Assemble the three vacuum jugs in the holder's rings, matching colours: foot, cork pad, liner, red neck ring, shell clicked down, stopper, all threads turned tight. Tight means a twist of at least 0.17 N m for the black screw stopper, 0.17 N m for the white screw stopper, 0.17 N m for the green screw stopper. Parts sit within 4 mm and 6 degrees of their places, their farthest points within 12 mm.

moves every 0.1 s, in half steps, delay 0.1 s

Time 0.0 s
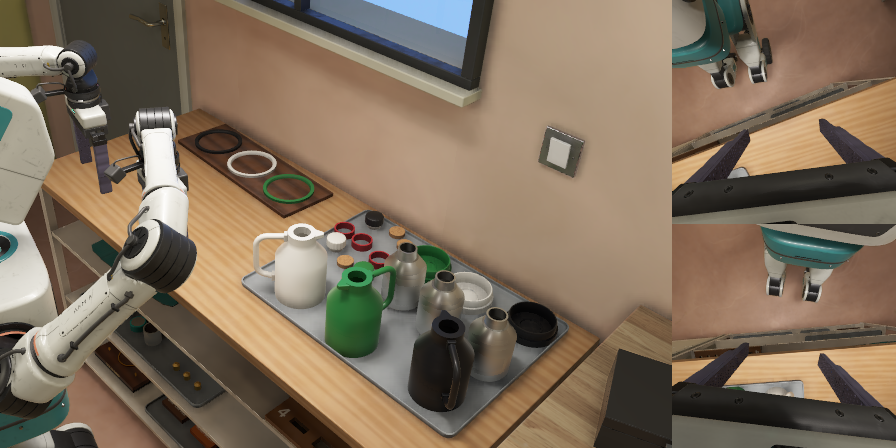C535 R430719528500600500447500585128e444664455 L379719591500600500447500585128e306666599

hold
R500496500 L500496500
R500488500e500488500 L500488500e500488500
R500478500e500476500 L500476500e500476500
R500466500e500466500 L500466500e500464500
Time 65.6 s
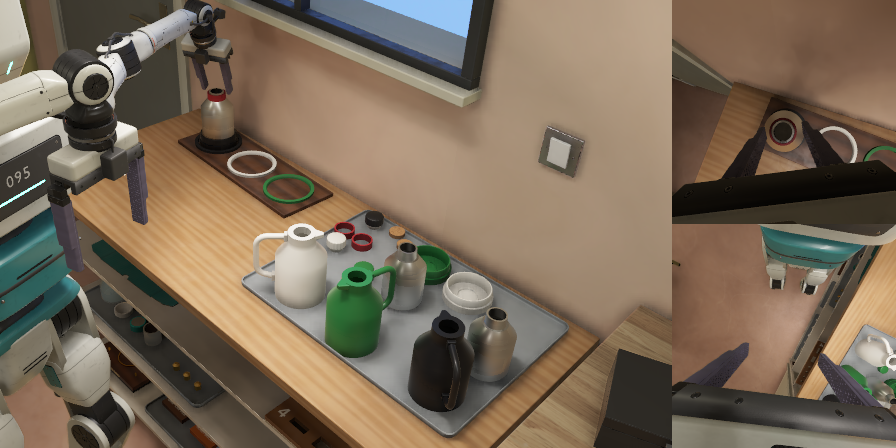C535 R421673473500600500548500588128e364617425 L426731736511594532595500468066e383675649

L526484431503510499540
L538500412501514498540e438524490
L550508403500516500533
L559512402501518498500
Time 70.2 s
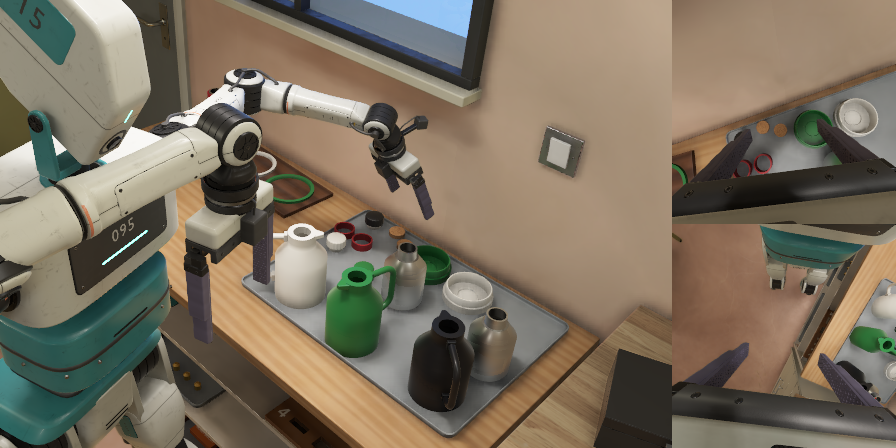C535 R472673440500600501548500588128e415617392 L556740611537590524555500416120e457674612

hold
hold
hold
hold
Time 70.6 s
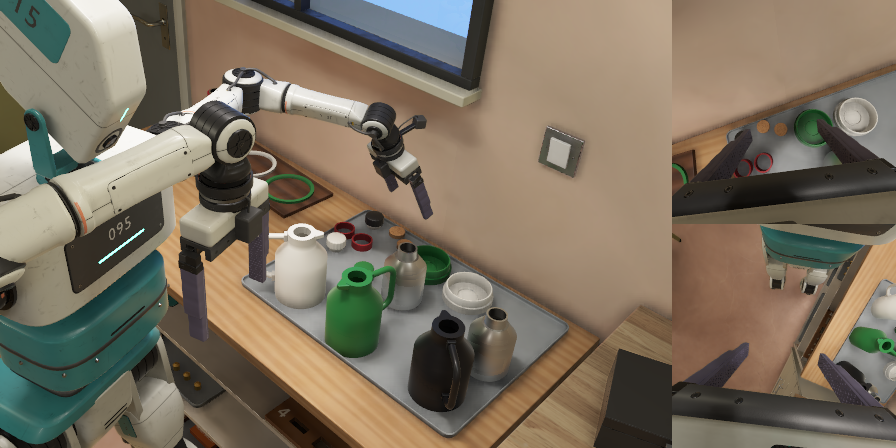C535 R470673440500600500548500588128e414617392 L555739611537590524555500416120e457674612

L508502490500502500500
L520508479500504500500
L537516460501508498500
L549524443501512498500
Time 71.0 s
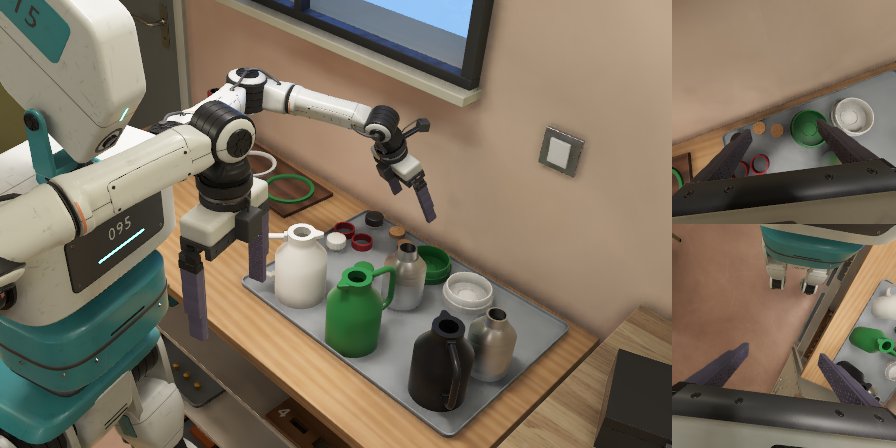C535 R470673440500600500548500588128e414617392 L557740608537590523554500416120e459674611

L559528431501514498500
L567528426501516496500
L569530422501516496500
L569530422501516496500
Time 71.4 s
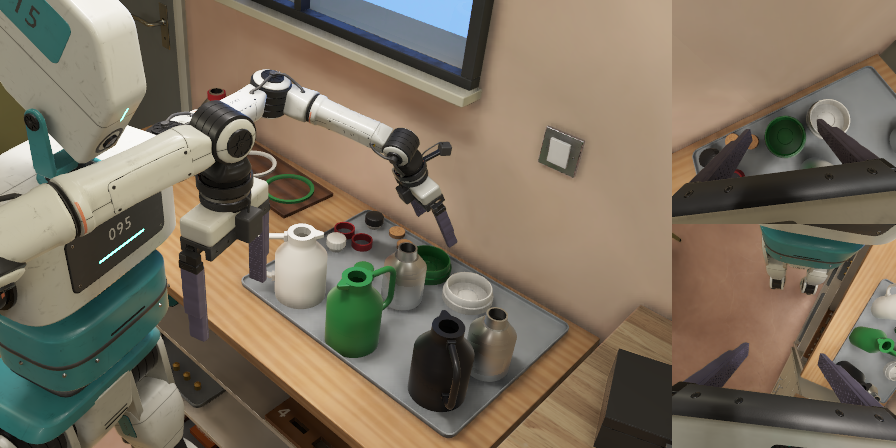C535 R470673440500600500548500588128e414617392 L569746594541589520545500411120e472672605

L569528422501516498500
L565528425501516498500e567500446
L553530436501514496500e552498452
L541528453501510496500
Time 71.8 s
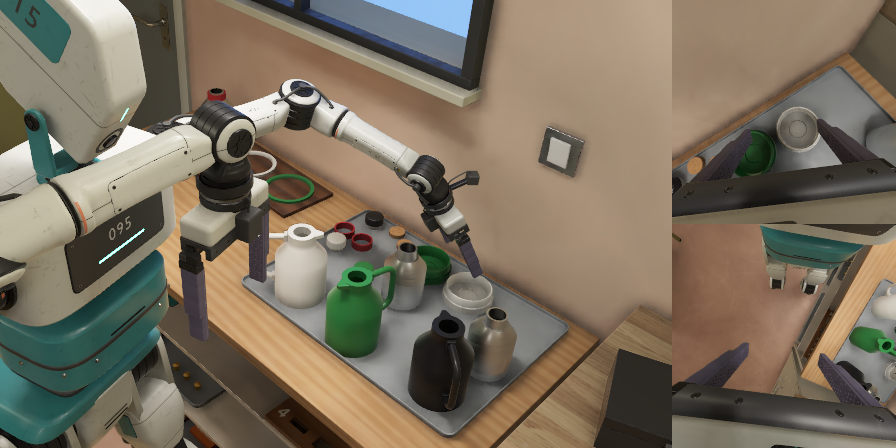C535 R470673440500600500548500588128e414617392 L583752577544588516534500406120e487671594

L523528474501506498500
L507528492
L500516500
L500504500
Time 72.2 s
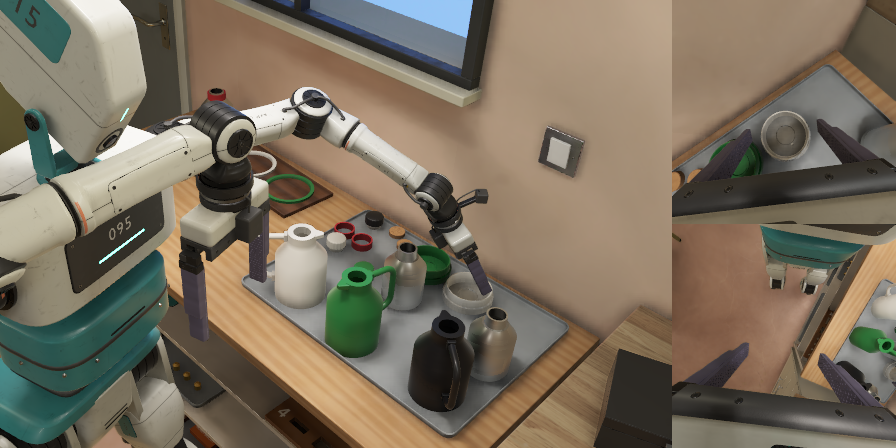C535 R470673440500600500548500588128e414617392 L589759570546588514529500404120e493673587

hold
hold
L499512502
L501526503
L501540503
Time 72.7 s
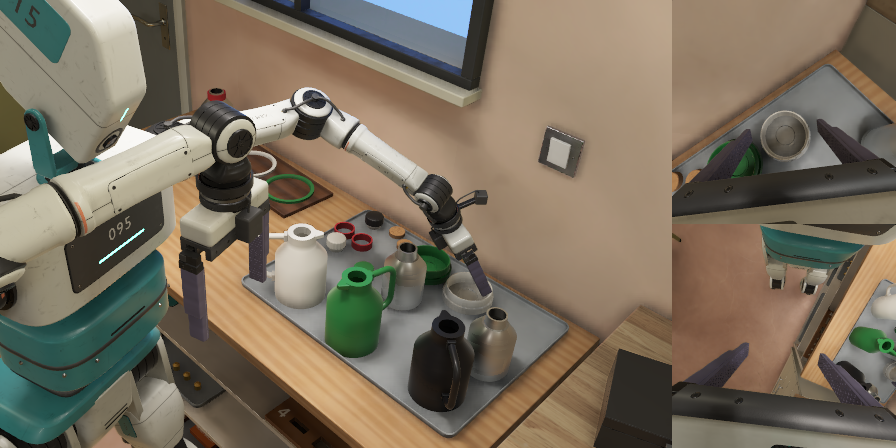C535 R470673440500600500548500588128e414617392 L589760570546587514529500404120e493673587

L500546500
L499540502
L500528500
hold
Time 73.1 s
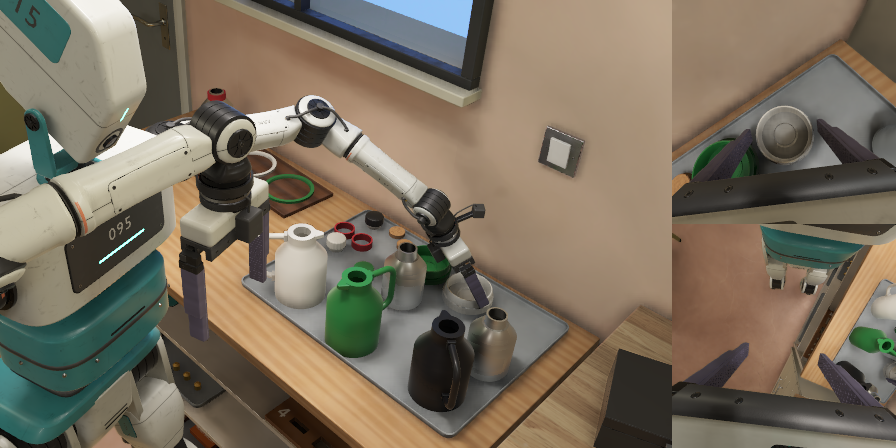C535 R470673440500600500548500588128e414617392 L589769570546588514529500404120e495676584

L498504499
hold
L500500500500500500481
hold
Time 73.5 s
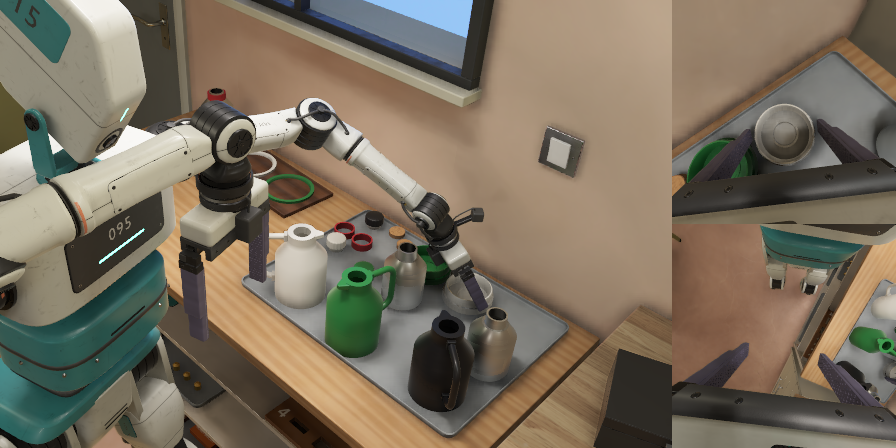C535 R470673440500600500548500588128e414617392 L589771570546587514529500404120e495677584

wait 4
L500500500500500500494
hold
hold
L500486500500500500492
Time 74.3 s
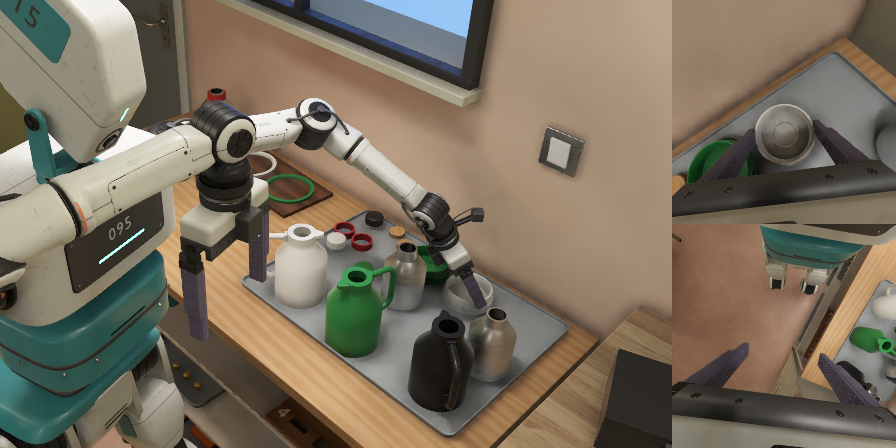C535 R470673440500600500548500588128e414617392 L589771571546587514529500404106e495677584

L500470500
L497444503
L490424509500498500500
L478414522500492500500
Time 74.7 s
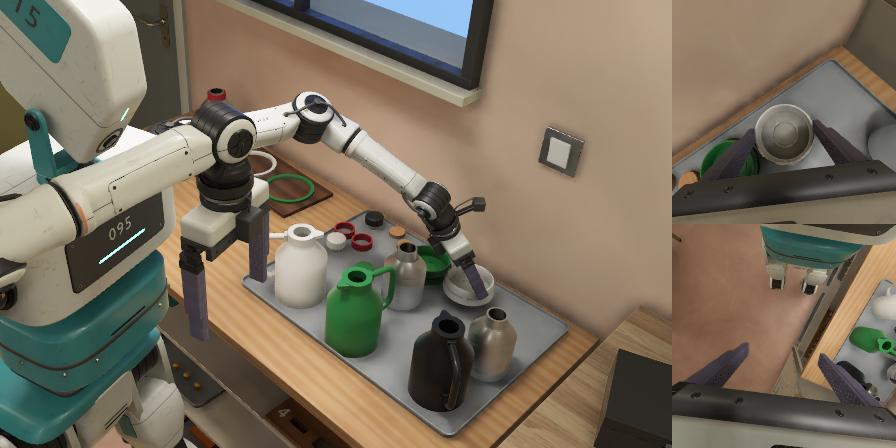C535 R470673440500600500548500588128e414617392 L589762571546587514529500404106e494675586

L465414535500488500500
L454416543499484502500
L450424549499482502500
L450442547500484500500
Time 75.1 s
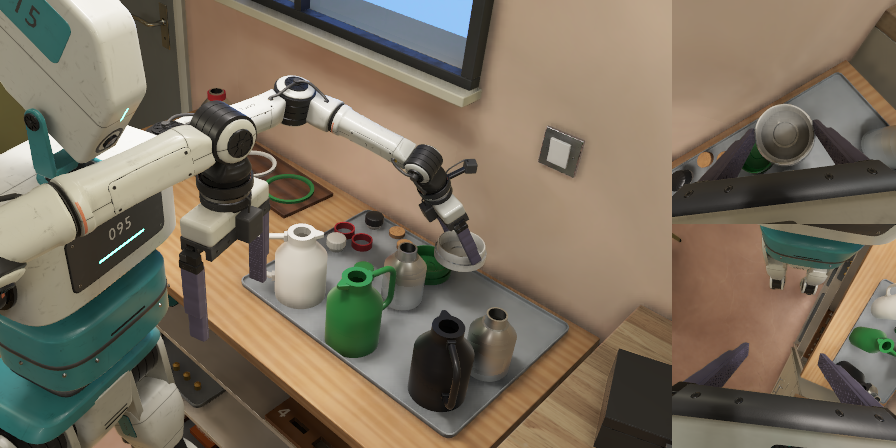C535 R470673440500600500548500588128e414617392 L581743579545588518538500408106e485670596

L450460547500484500500
L443482557500480500500
L431498567499476502500
L423510573499474502500
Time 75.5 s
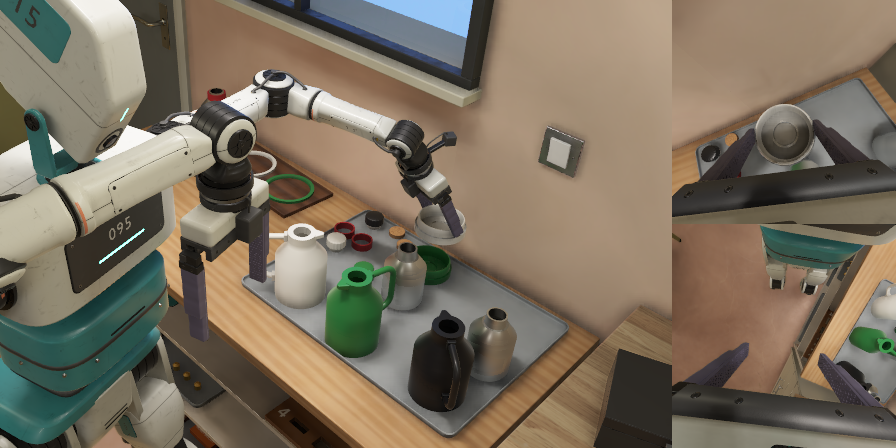C535 R470673440500600500548500588128e414617392 L569736591542587524551499414106e474671604

L420514574500472500500e431518529
L418516576500472500500e430520527
L418516576499474502500e429520523
L419516576499474502500e433516517
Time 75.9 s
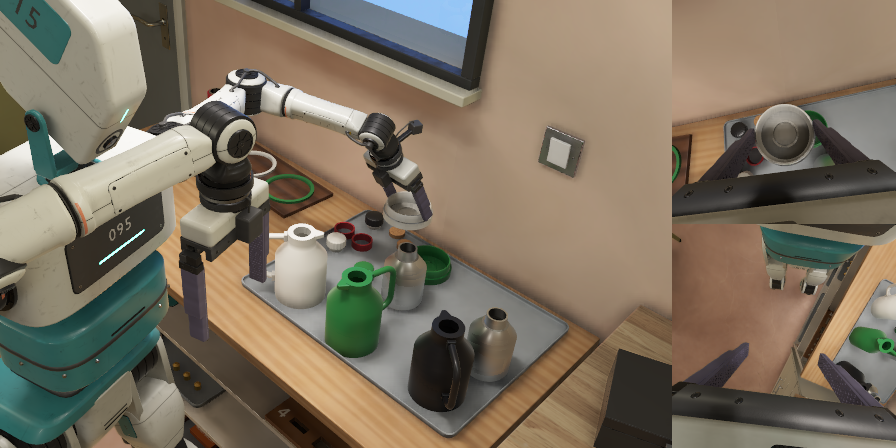C535 R470673440500600501548500588128e414617392 L552739607536588532567499426106e459674612

L420516574500472500500e434512514
L418516574502472501500e435512510
L418514574502472501500e434510507
L418514574500474500500e435510504
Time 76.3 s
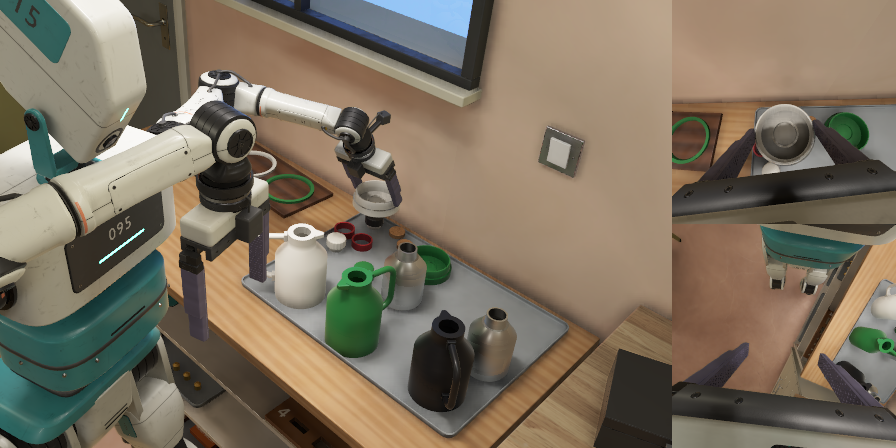C535 R470673440500600500548500588128e414617392 L534743624529588539581499441106e444678615

L418514576499474502500e434508501
L418516576499472502500e439506499
L418516576500472500500e444506496
L418514574500472500500e451506494
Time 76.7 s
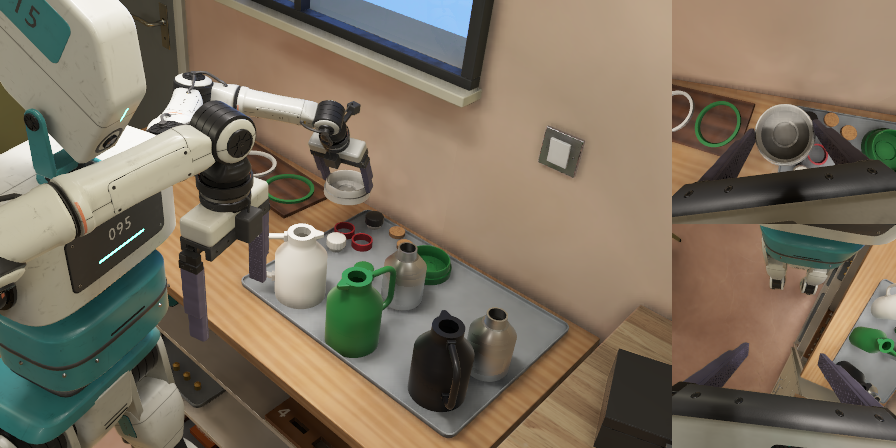C535 R470673440500600500548500588128e414617392 L517746641520588543591499459106e430679616

L419514572502474501500e454504493
L419516572502474501500e460504493
L418514574500474500500e465506492
L418514574500472500500e467506491
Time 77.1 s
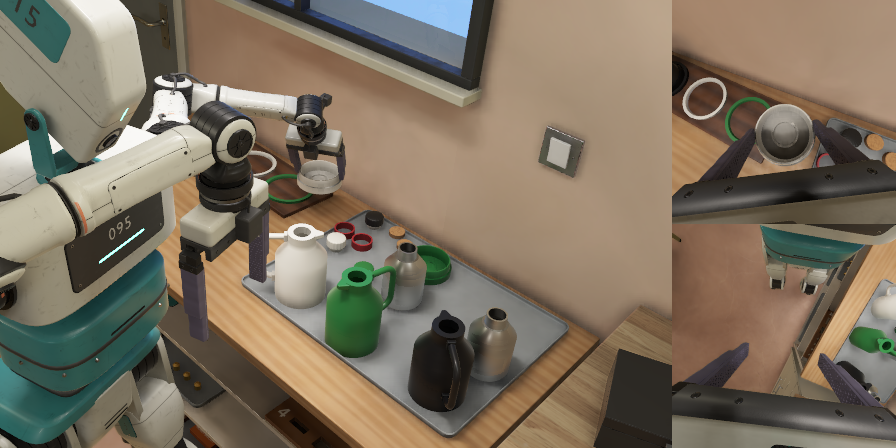C535 R470673440500600500548500588128e414617392 L499749657511588547598499478106e419681615

L419514572500472500500e473504493
L419516572502474501500e479502495
L416514573502474501500e479508493
L417514571500472500500
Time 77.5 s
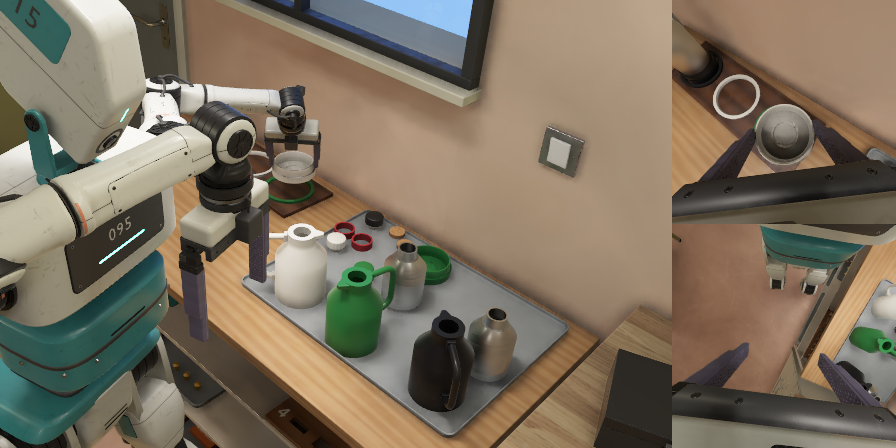C535 R470673440500600500548500588128e414617392 L481753674501588548600500498106e413682613

L419514572500472500500
L419514572502474501500
L422514569502476501500e509510503
L435516556500478500500e514512503
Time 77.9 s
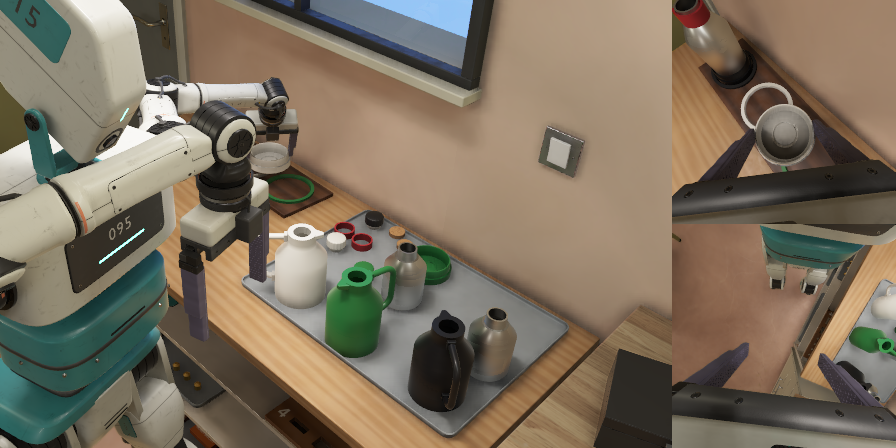C535 R470673440500600500548500588128e414617392 L464756690492588547598499519106e411683613

L452518543500484500500e518512504
L473522525502492501500e512512502
L491526508e508516501
L500516500
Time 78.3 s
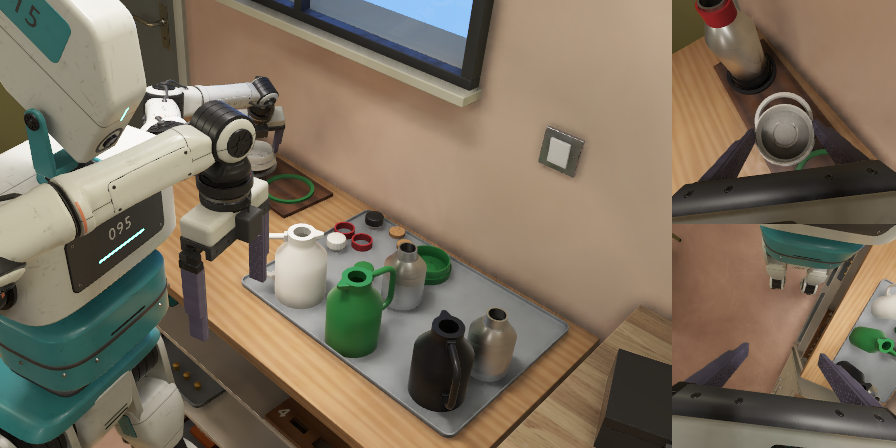C535 R470673440500600500548500588128e414617392 L455760698487588545596499529106e414685613

hold
L500500500
hold
L501500503
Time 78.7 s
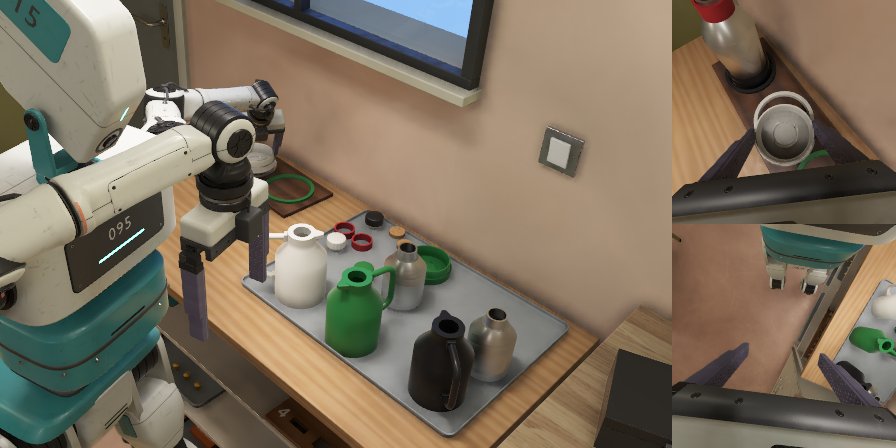C535 R470673440500600500548500588128e414617392 L455762698487588546596499529106e415687613

L496500511
L492500525
L487504538
L486510542
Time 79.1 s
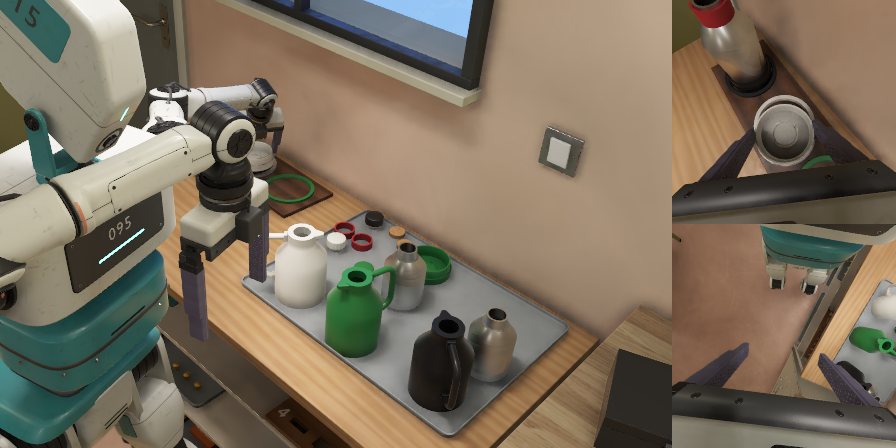C535 R470673440500600500548500588128e414617392 L454762701487588546596499529106e417687613

L490522528
L496528511
L499526502
L500518500
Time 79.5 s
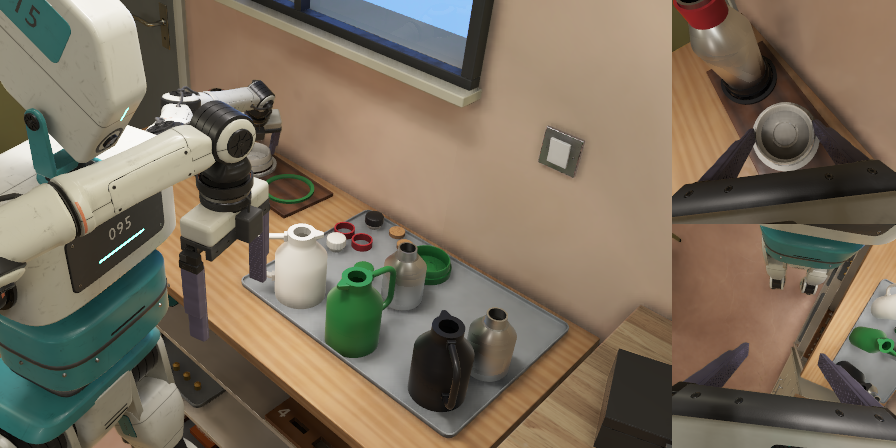C535 R470673440500600500548500588128e414617392 L452767707487588546596499529106e423689614

L500510500
hold
hold
L500504500498498499515
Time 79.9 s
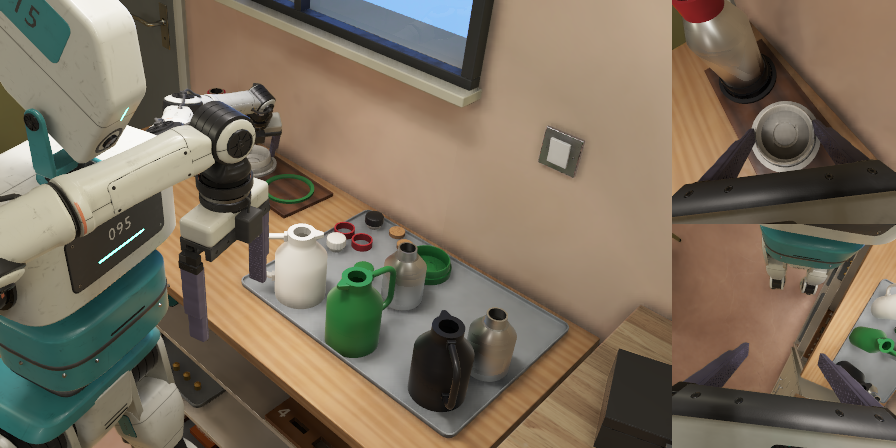C535 R470673440500600500548500588128e414617392 L452769707486588546596500529106e424690613

hold
hold
hold
hold
